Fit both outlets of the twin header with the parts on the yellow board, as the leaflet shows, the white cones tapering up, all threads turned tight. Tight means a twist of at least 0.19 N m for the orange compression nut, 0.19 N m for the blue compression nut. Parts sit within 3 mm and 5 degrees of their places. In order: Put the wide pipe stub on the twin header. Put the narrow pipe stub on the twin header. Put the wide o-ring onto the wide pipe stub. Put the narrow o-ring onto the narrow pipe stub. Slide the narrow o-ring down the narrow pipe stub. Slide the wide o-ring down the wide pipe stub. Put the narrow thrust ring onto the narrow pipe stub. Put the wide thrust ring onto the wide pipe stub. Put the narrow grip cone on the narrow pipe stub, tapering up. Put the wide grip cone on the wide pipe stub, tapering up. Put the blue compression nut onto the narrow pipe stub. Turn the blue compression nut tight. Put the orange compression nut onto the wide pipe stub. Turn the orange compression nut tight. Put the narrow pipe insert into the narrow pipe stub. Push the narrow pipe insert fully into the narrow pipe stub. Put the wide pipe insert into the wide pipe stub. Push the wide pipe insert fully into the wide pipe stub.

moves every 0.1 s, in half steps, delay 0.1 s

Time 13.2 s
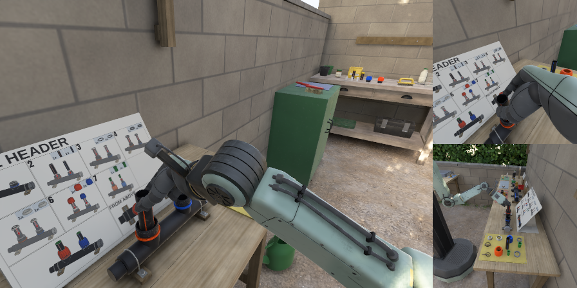C526 R464582344429571502503500600014t520533649i520578650m508554576r486552568e581575284

hold
hold
R502500499t501508498i501492498
R503500500t499500500i500499500
R506498501t500499500i500501500
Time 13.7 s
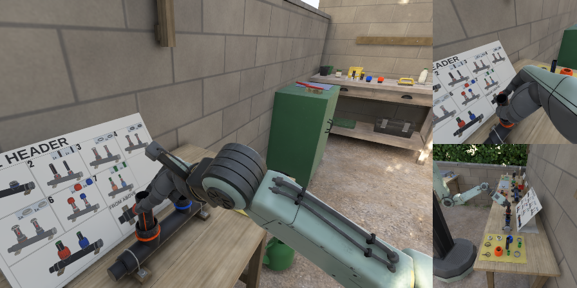C526 R464582344429571502503500600014t521532649i520578650m508554576r486552568e582576283

R510496500
R514494499t500499500i500501500
R521490502i500501500
R536488511500504500500t500495500i499505500m500500501r500500501
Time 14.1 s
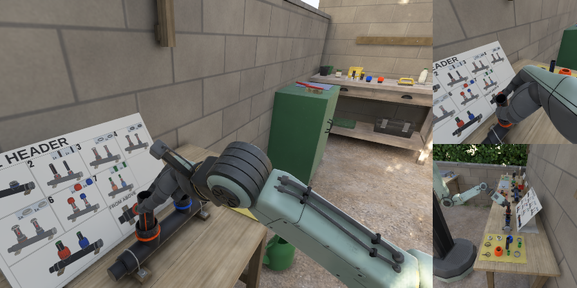C526 R466582344429571502503500600017t520530649i520580650m508554576r486552568e583576283

R549486523500506500500t500492500i499509500m500499506r500498505
R565488544500510500500t499493500i499509500m500498509r501497508
R576492563500514500500m500498509r501497508
R581496572500518500500m500500507r500499506
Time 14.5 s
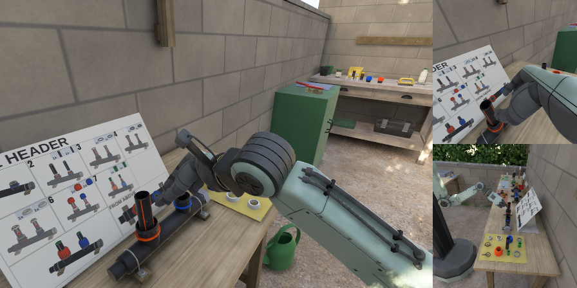C526 R476579349429571506508500600027t520524649i519587650m508552581r486550572e588577282

R579498576501522502500m500501505r500500504
R576502578501524502500m500500503r500500503
R574504580500524500500m500500502
R573504582500524500500
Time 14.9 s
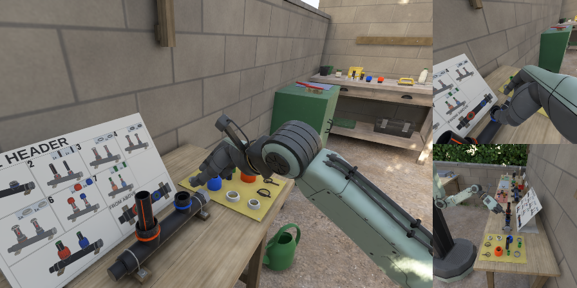C526 R494579366430570516523500597030t520522649i519590650m508552588r487548579e594577281

R572506584502526499500m500501501
R570510585502526499500
R567512584503524500500
R567516584501524502500
